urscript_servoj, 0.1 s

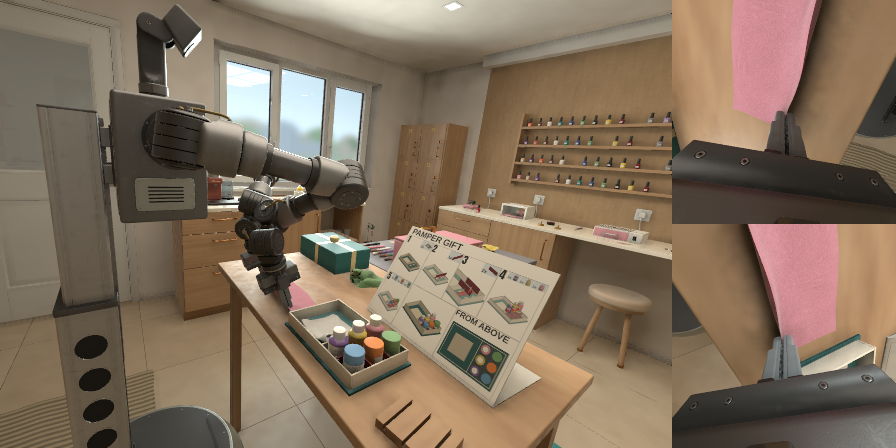R joints 82 14 -135 136 -75 -54 131, 342 -214 26, 33 -3 -95, 94 -8 33, 2. L joints 82 -18 -122 108 -74 -33 124, 358 -35 28, 32 -3 -95, -94 8 -32, 2. Torso joints 806. Base. Camera -50 -936 466, 59 78 -22, 80 -59 8
servoj([1.4236, 0.2405, -2.3628, 2.3724, -1.3042, -0.9470, 2.2848]) # right
rq_move(251) # right
servoj([1.4316, -0.3078, -2.1339, 1.8894, -1.2938, -0.5701, 2.1616]) # left
rq_move(251) # left
set_torso([0.806])
set_base([0.000, 0.000, 0.0000])

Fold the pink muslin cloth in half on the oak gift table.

servoj([1.4237, 0.1732, -2.4313, 2.3758, -1.3078, -0.9875, 2.3806]) # right
rq_move(255) # right
servoj([1.4186, -0.3279, -2.1513, 1.8856, -1.3078, -0.5853, 2.1881]) # left
rq_move(255) # left
set_base([0.000, 0.000, 0.0001])
